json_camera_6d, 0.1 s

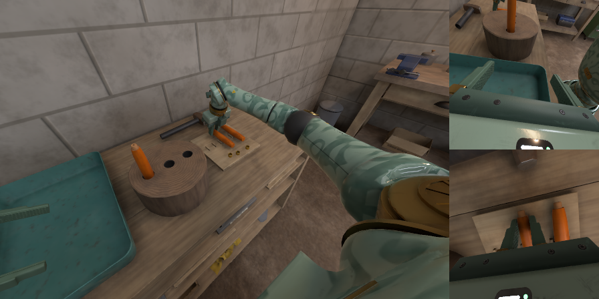R -49 -83 722, -18 56 81, 75 -45 48, 22. L -340 158 294, 73 -5 68, 58 58 -57, 110. Base. Head -36 43. Camera 464, 0 -73 -68
{"right": {"position": [-0.049, -0.083, 0.722], "rotation": [-0.635, -0.693, 0.341, 0.752, -0.453, 0.478], "gripper": 0.022}, "left": {"position": [-0.340, 0.158, 0.294], "rotation": [0.363, -0.812, -0.456, 0.578, 0.580, -0.574], "gripper": 0.110}, "base": [0.000, 0.000, 0.000], "head": [-0.623, 0.749]}

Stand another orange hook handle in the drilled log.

{"right": {"position": [-0.046, -0.092, 0.710], "rotation": [-0.635, -0.693, 0.341, 0.752, -0.453, 0.478], "gripper": 0.018}, "left": {"position": [-0.339, 0.158, 0.294], "rotation": [0.364, -0.812, -0.456, 0.578, 0.581, -0.574], "gripper": 0.110}, "base": [0.000, 0.000, 0.000], "head": [-0.623, 0.749]}
